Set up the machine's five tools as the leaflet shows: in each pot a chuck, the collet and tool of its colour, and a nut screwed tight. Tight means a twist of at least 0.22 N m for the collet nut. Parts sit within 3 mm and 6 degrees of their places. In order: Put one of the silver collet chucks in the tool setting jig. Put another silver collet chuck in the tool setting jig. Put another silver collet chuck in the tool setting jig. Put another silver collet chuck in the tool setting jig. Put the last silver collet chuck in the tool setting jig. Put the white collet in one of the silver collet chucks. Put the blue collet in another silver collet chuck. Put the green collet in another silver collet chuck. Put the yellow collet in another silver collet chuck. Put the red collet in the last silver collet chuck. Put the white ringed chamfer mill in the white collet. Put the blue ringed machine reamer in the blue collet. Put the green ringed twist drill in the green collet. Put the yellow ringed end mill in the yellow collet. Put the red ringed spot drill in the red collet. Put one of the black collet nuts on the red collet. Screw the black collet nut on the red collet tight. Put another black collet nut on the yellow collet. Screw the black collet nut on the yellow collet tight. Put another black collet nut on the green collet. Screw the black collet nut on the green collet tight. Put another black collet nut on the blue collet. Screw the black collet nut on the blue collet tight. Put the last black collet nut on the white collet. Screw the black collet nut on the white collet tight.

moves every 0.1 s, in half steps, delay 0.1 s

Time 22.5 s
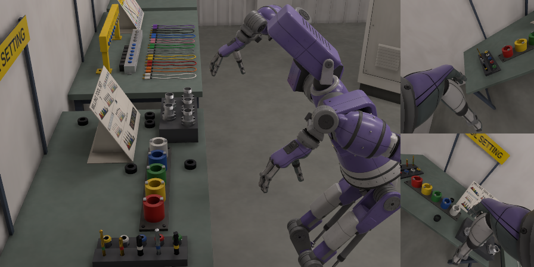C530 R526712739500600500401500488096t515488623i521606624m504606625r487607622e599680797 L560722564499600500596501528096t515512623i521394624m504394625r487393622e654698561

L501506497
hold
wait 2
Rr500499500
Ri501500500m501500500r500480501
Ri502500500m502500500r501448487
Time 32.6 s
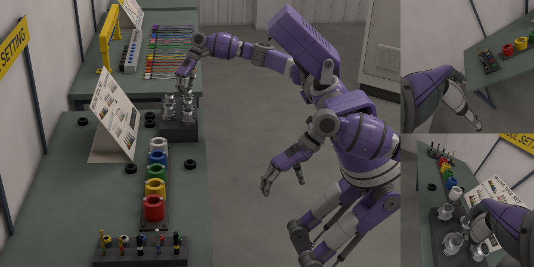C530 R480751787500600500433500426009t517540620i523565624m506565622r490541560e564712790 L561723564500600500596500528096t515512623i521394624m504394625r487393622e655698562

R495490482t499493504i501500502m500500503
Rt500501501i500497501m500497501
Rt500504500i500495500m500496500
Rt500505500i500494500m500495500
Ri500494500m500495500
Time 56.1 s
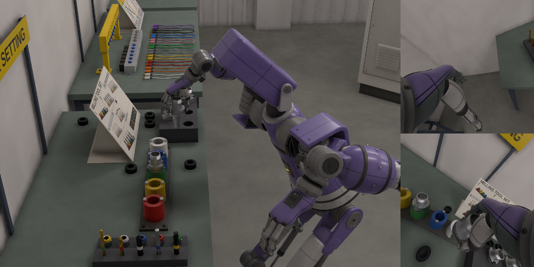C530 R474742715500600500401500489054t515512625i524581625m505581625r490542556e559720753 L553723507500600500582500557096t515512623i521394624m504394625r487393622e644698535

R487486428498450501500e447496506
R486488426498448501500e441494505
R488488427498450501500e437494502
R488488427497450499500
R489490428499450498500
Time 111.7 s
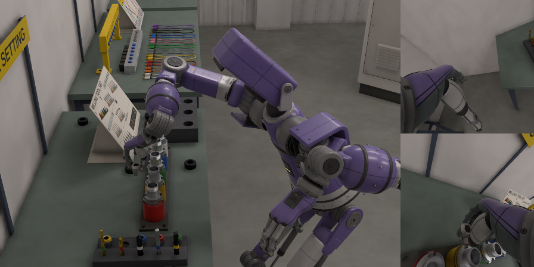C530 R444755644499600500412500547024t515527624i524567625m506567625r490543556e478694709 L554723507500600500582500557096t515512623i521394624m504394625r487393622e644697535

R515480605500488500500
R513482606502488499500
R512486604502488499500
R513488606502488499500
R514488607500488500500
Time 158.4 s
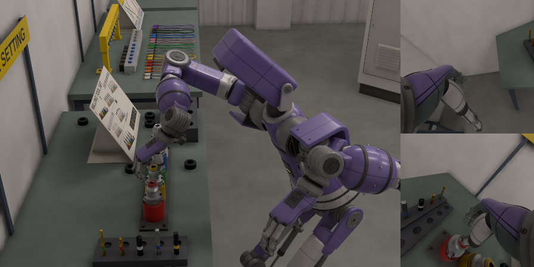C530 R457753614501600499406500465027t515527624i524569625m506568625r490540565e476688698 L554723507500600500582500557096t515512623i521394624m504394625r487393622e644698535

R493498445500444500500t500497501i500500501m500501501r500500501e495506489
R492500448498444501500t500498500e495508492
R494502449498442501500i500501501e493510485
R495504451500442500500m500501500e491514482
R495506451500442500500i500500499e490514478
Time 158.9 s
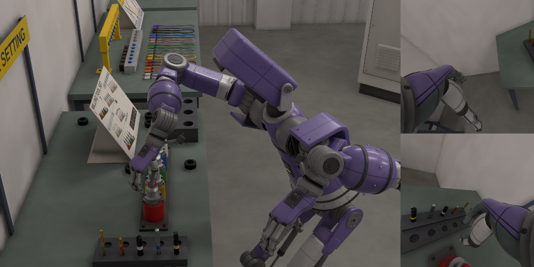C530 R456752600501600500437500422030t515524624i523570626m506569625r490540566e474690694 L554723507500600500582500557096t515512623i521394624m504394625r487393622e644698535

R494508454498444501500e490516473
R493508452498444501500
R493510452500442500500
R496512453500442500500
R496516453498444501500
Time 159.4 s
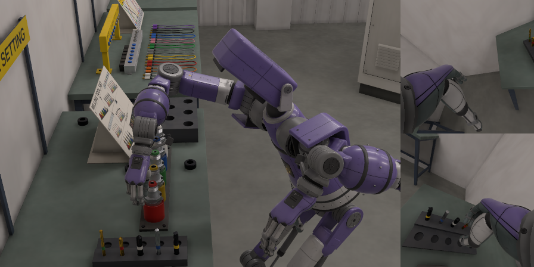C530 R454755587501600500485501401030t515524624i524570625m506570625r490540566e470698683 L554723507500600500582500557096t515512623i521394624m504394625r487393622e644698535

R496518453498444501500
R495522451498442501500
R492524450498442501500
R493534452500444500500e510540408
R495540458501450502500
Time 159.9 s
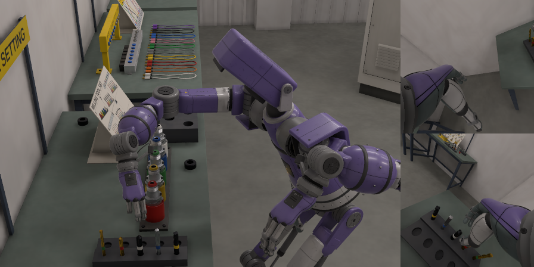C530 R453761574501600500536500407030t515524624i524570625m506570625r490540566e470711663 L554723507500600500582500557096t515512623i521394624m504394625r487393622e644698535

R498540471499462503500
R499536487498476501500
R498526497498488501500
hold
hold
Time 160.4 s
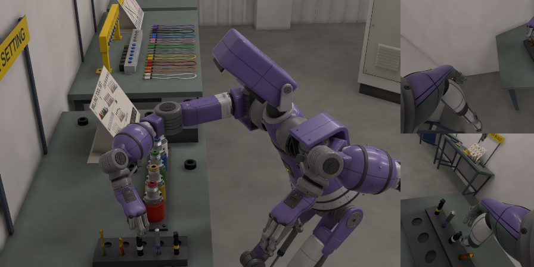C530 R453769570501600499555499416030t515524624i524570625m506570625r490540566e473717652 L554723507500600500582500557096t515512623i521394624m504394625r487393622e644698535

hold
hold
hold
R498520501t500504500i500496500m500496500
R496542500501502502500t501506499i500498500m500497499r500500499
R497556499t500501500i500499500m500498500r501500500
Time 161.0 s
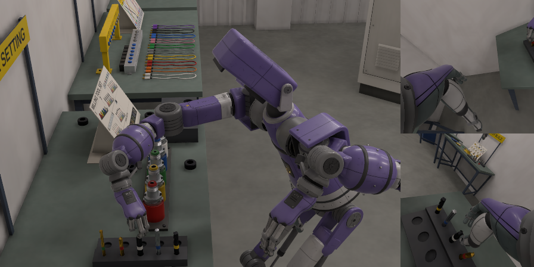C530 R452773570500600500554500416025t515527624i524567625m506567625r490540566e473719651 L554723507500600500582500557096t515512623i521394624m504394625r487393622e644698535

R500556500t500503500i500496500m500496500r500500501
R501552502r500500501
R498540501t500503500m500495500e504514488
R500524500t500504500i500496500m500495500e502504489
Ri500496500m500495500e500502496
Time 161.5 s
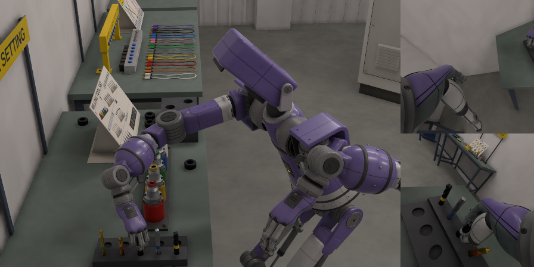C530 R452785570500600500554500416017t515530624i524563625m506562625r490540567e475724649 L554723507500600500582500557096t515512623i521394624m504394625r487393622e644698535

R500502500t500503500i500496500m500495500
Rt500504500i500496500m500499500
Rt500501500i500499500m500499500
Rt501510497i499496498m500495497r500500498
Rt501517494i498492497m499491496r500500497
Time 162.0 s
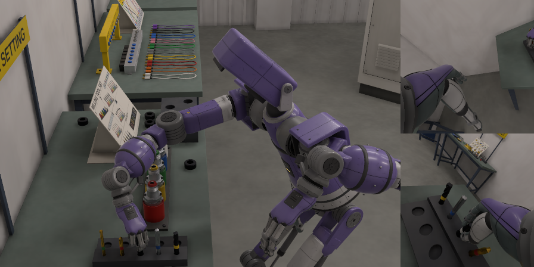C530 R452785570500600500554500416012t515532624i524560625m507559625r490540566e474724650 L554723507500600500582500557096t515512623i521394624m504394625r487393622e644698535

Rt501515495i499493498
Ri499492498r500500497
Rr500500497
Ri498492497r500500497
Rt501514495r500500497
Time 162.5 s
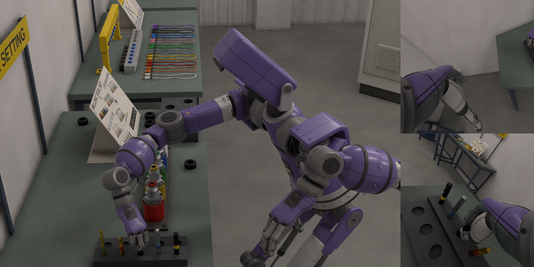C530 R452785570500600500554500416009t516534624i524559625m506557625r490540561e474724650 L554723507500600500582500557096t515512623i521394624m504394625r487393622e644698535

R500496500
R500476500r500501497
R500452500
R501430502500502500500t501515495r500501498
R500416507502504499500r500501498
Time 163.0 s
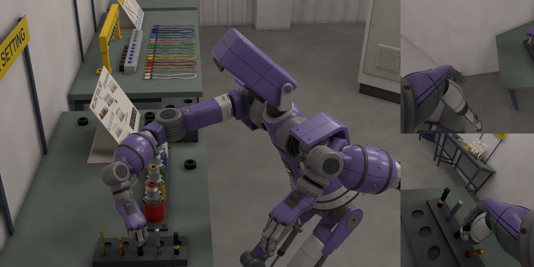C530 R452776570500600500553500415009t516534624i523559625m506557625r490541558e473720652 L554723507500600500582500557096t515512623i521394624m504394625r487393622e644698535

R499410524500510500500t501517494i498490497m500492497e482448542
R499406543500516500500t501520493i498489496m500491496r500501499e481442574
R502414565500520500500e483448592
R502422580499520498500t501520492e491454604
R501434590499522498500e498460608
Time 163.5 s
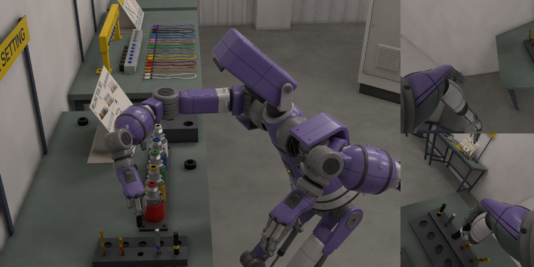C530 R452753584499600500541500409008t516534624i523559625m506557625r490543556e469706672 L554723507500600500582500557096t515512623i521394624m504394625r487393622e644698535

R501446594501522497500e507470607
R501450597502524499500e515474605
R501458602502526499500e525476605
R502462603500526500500
R500466607501526497500
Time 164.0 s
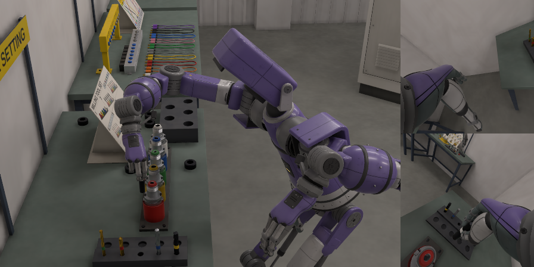C530 R452741610499600500518500402008t516535624i523559625m506557625r490543556e474700701 L554723507500600500582500557096t515512623i521394624m504394625r487393622e644698535

R500470607501528497500
R500472607502528499500
R501474609500528500500
R501476609500528500500e559508581
R500480612502530499500e566508576
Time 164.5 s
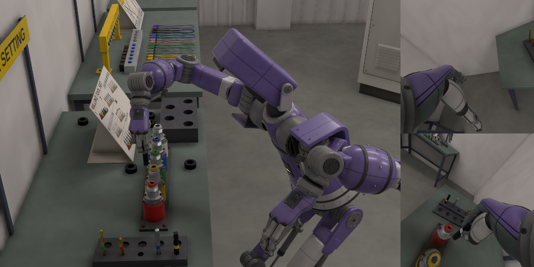C530 R452733639500600499492499400008t516535623i523559625m506557625r490543556e488701726 L554723507500600500582500557096t515512623i521394624m504394625r487393622e644698535

R500482607502528499500
R501486609502528499500
R501486609500528500500
R502488610500528500500
R502490610502526499500t500519493i498488495
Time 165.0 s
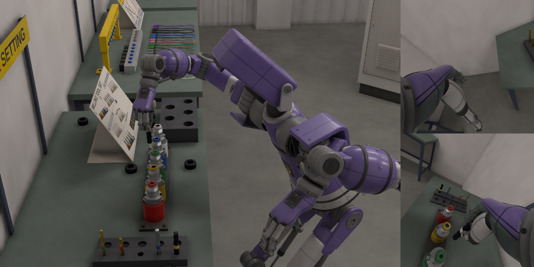C530 R453730669499600499466499406008t516535623i523559625m506557625r490543556e506708742 L554723507500600500582500557096t515512623i521394624m504394625r487393622e644698535

R500492612502526499500
R499494610502526499500
R500498612502524499500
R501500609500522500500e547528515
R501504609500522500500
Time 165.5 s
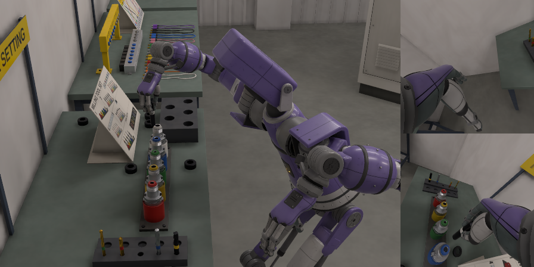C530 R453729698500600499445499416008t515534624i524559625m506557625r490543556e522715750 L554723507500600500582500557096t515512623i521394624m504394625r487393622e644698535

R501508609502520499500
R501514602502518499500
R501522587501514502500
R501528557501510502500e524514504
R501530528e516512502
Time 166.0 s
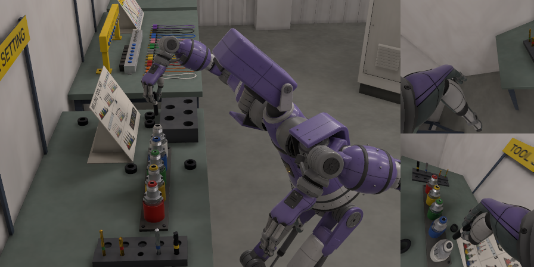C530 R453734723500600499433499426008t515534624i524559625m506557625r490543556e532720752 L554723507500600500582500557096t515512623i521394624m504394625r487393622e644698535

R500518507502502499500e507510500
Re500502500
hold
hold
hold
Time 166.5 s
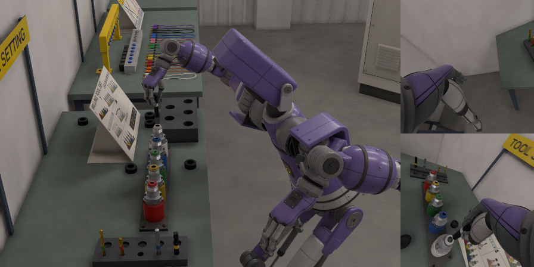C530 R453736724500600500432500426008t515534624i524559625m506557625r490543556e532721752 L554723507500600500582500557096t515512623i521394624m504394625r487393622e644698535

R502506499499500503500
R501516497499500506500
R502528499
R502536499
R500536500498500501500
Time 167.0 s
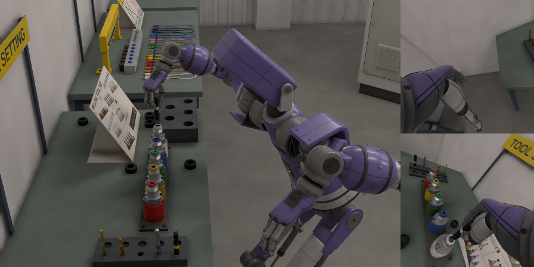C530 R453742723498600499432498426008t515534624i524559625m506557625r490543556e536722752 L554723507500600500582500557096t515512623i521394624m504394625r487393622e644698535

R500528500
R501522502
R500518500
hold
R500502500
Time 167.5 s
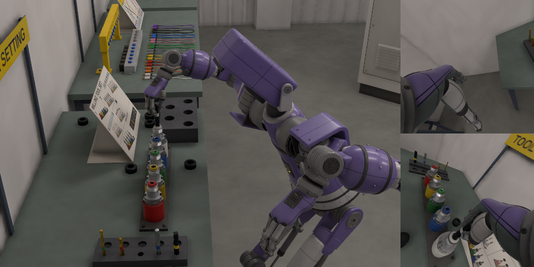C530 R453748723497600498433497426008t515534624i524559625m506557625r490543556e538723753 L554723507500600500582500557096t515512623i521394624m504394625r487393622e644698535

hold
hold
R500514500e502508499
R500530500e506512498
R500532500
R500528500
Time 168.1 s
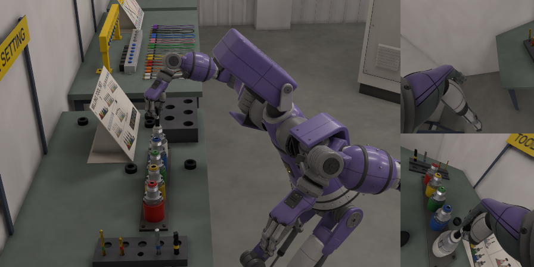C530 R453752723497600498432497426008t515534624i524559625m506557625r490543556e539725752 L554723507500600500582500557096t515512623i521394624m504394625r487393622e644698535

R502522499
R500516500
R500508500
hold
R500502500
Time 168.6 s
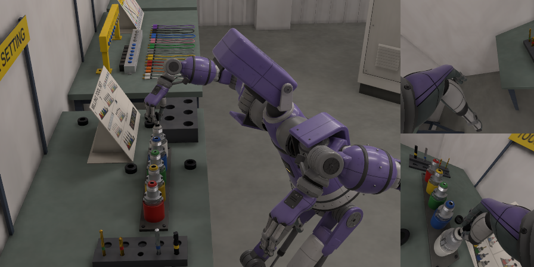C530 R453757723497600498432497426008t515534624i524559625m506557625r490543556e540725752 L554723507500600500582500557096t515512623i521394624m504394625r487393622e644698535

hold
Rt501515495i498491497m500493497
Rt500505499i499497499m500498499
Rt500499500i500501500m500501500
Rt500499500i500501500
Rt500499500i500502500m500502500
Rt500498500i500502500m500503500
Rt500496500i500505500m500507500r500499502
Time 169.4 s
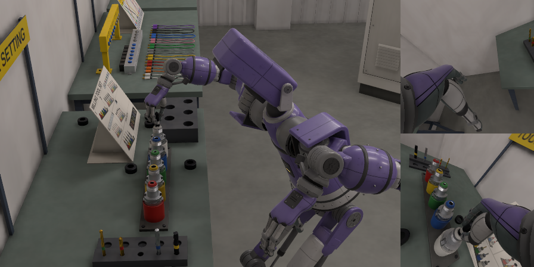C530 R453757723497600498432497426013t515532624i524561625m506559625r490543556e540725752 L554723507500600500582500557096t515512623i521394624m504394625r487393622e644698535

Rt500495500r500499505
Rt500498500i500503500r500498506
Rr500498506
Rr500499505
R500498500
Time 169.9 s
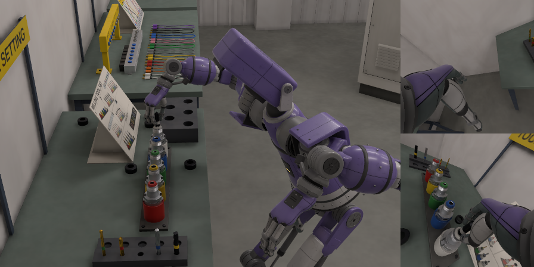C530 R453757723497600498432497426022t515528624i524566625m506565625r490540563e540725752 L554723507500600500582500557096t515512623i521394624m504394625r487393622e644698535

R500494500t500498500i500502500m500502500r500500502
R500474500r500500501
R499450498
R500430496e478488500
R500420486e473488498
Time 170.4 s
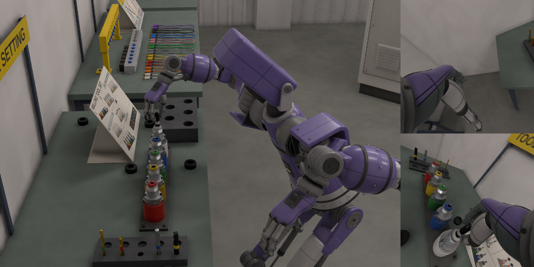C530 R453749723497600498433497426026t514526624i524567625m506567625r490540566e538723752 L554723507500600500582500557096t515512623i521394624m504394625r487393622e644698535

R504434450e473486498
R509458414e475486497
R509476392e475488497
R508484388500500500500e465484494
R508494388
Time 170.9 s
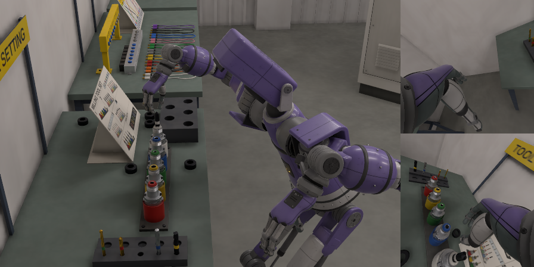C530 R455736704497600499432497426026t514526624i524568625m506567625r490540566e530720752 L554723507500600500582500557096t515512623i521394624m504394625r487393622e644698535

R508496388
R510500386
R510500386
R509502385
R508506388499500498500
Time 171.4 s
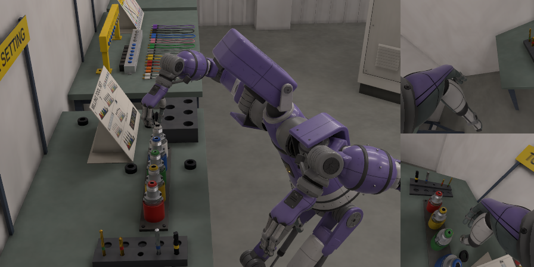C530 R458736674498600499432498426026t514526624i524568625m506567625r490540566e515712747 L554723507500600500582500557096t515512623i521394624m504394625r487393622e644698535

R508506388
R508508388
R509510385500498500500e418460436
R508510388e421458429
R508510388e424462418
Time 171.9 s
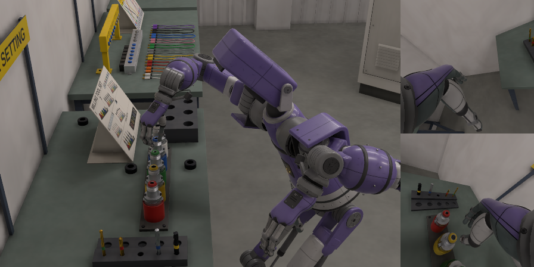C530 R460738643499600500433499426026t514526624i524568625m506567625r490540566e493702732 L554723507500600500582500557096t515512623i521394624m504394625r487393622e644698535

R510514386e426472407
R509516389e435472404
R509518389
R509520389500500500500
R509522392
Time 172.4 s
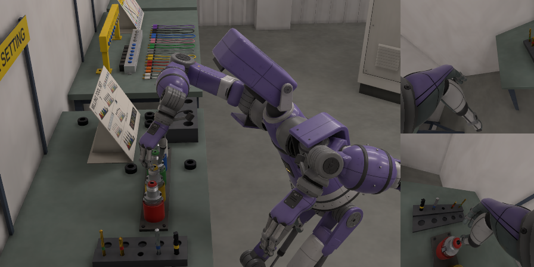C530 R463742613499600500433499426026t514526624i524568625m506567625r490540566e476696704 L554723507500600500582500557096t515512623i521394624m504394625r487393622e644698535

R508526390
R508530390e475504388
R508536395e484508391
R506542399e491514401
R506554410e495524408
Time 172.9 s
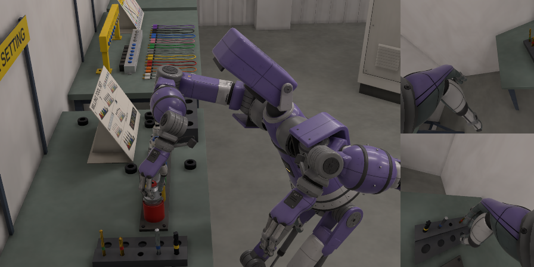C530 R465749587499600501433500426026t514526624i524568625m506567625r490540566e470696680 L554723507500600500582500557096t515512623i521394624m504394625r487393622e644698535

R504556428
R502554458
R501544483
R499524498
R498506501499500498500
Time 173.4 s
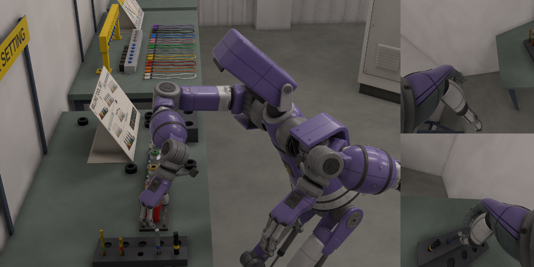C530 R467764570499600500433500426026t514526624i524568625m506567625r490540566e470704663 L554723507500600500582500557096t515512623i521394624m504394625r487393622e644698535

R498500501
R498500501500500500500
hold
hold
R498516501t501501500i500499500m500499500
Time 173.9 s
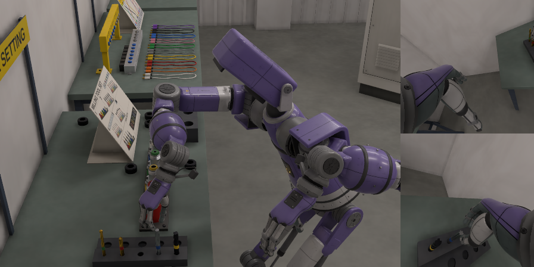C530 R467764571500600500433500426026t514526624i524568625m506567625r490540566e470704663 L554723507500600500582500557096t515512623i521394624m504394625r487393622e644698535

R499532503t501505499i500498499m500498499
R499544503t500502500i500498500m500498500
R500544500t500502500i500499500e500520493
R500548500t501507499i499497500m500496499r500500498
R500546500t500500501i500499500m500499500r500500501
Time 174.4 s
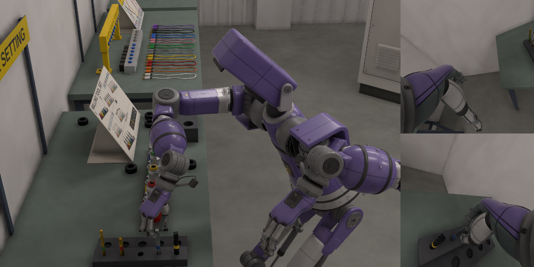C530 R467774571500600500433500426019t515530624i523565625m506565625r490540565e470710662 L554723507500600500582500557096t515512623i521394624m504394625r487393622e644698535

R501542502t500502500i500496500m500496500r500500501
R500530500t499501501
R500518500t500504500i500496500m500496500
Ri500496500m500496500
Rt500504500i500496500m500496500
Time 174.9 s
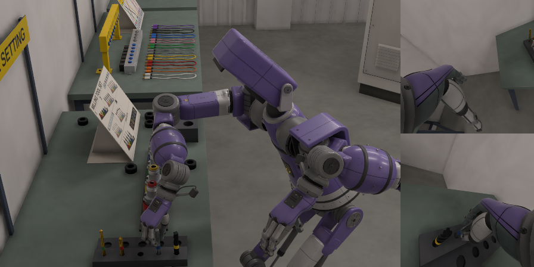C530 R467781571500600500433500426011t515534624i524560625m506560625r490540566e470714662 L554723507500600500582500557096t515512623i521394624m504394625r487393622e644698535

Rt500504500i500496500m500496500
Rt500499500i500501500m500496500
Ri500501500m500496500
Rt500503499i500499500m501500500
Rt501511497i499495499m500499499r500500499
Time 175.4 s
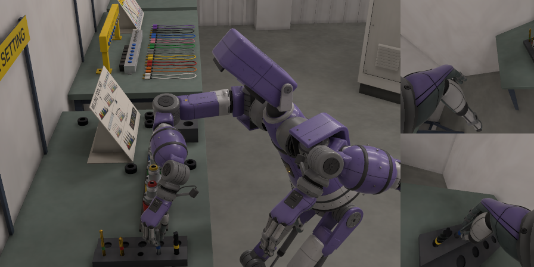C530 R467781571500600500433500426008t515534624i524560625m506555625r490540566e470714662 L554723507500600500582500557096t515512623i521394624m504394625r487393622e644698535

Rt501513496i499493498m500497497r500500497
Rt501513496i499493497m499494497
Ri499492497r500500497
Ri498491497r500500497
Rt502512496m500498499r500500497
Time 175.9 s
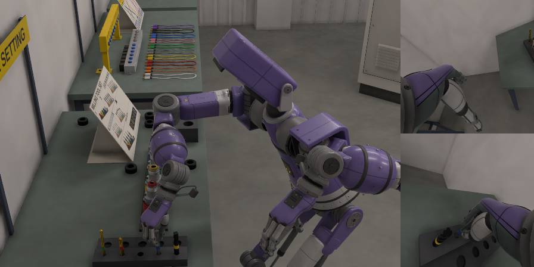C530 R467781571500600500433500426002t515538624i525559625m506552623r490540562e470714662 L554723507500600500582500557096t515512623i521394624m504394625r487393622e644698535

Ri498490497r500500497
R500496500t502513496r500500497
R500476500i498489496
R500452500i497488496r500501497e499468503
R500432500t503513495m500498499e499456510
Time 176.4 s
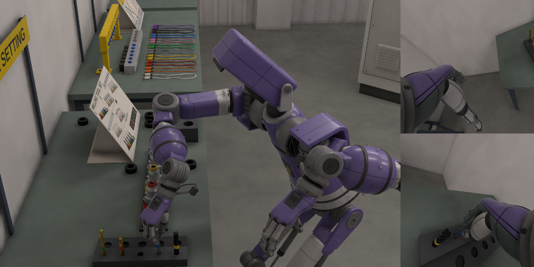C530 R467776571500600500433500426001t514539624i525559626m506552623r490540558e470711663 L554723507500600500582500557096t515512623i521394624m504394625r487393622e644698535

R499420506t503514495i496487495m500497499e500452512
R498408523t504516494i496486495r500501499e500450529
R497404540r500502499e500444545
R496408560
R493420574500500500500i498485494
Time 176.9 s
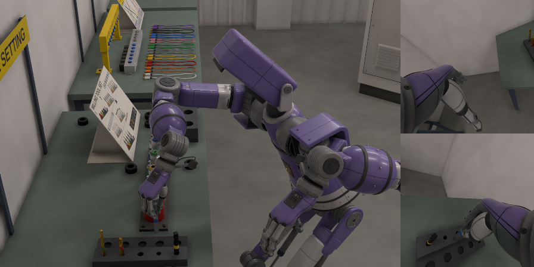C530 R466753579499600500433499426001t514539624i523560626m506551623r490543556e470698672 L554723507500600500582500557096t515512623i521394624m504394625r487393622e644698535

R491432586
R493442593500500500500
R492450598e522482600
R490458599500500500500m500499500e528488603
R490462602e536496603
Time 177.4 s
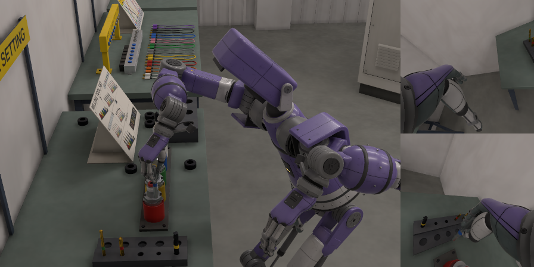C530 R464738604499600499433498426001t514539624i525559626m506551623r490543556e475693699 L554723507499600500582500557096t515512623i521394624m504394625r487393622e644698535

R490466606500500500500
R489470609
R491474608
R491478608500500500500t505516494i496485494
R489480609
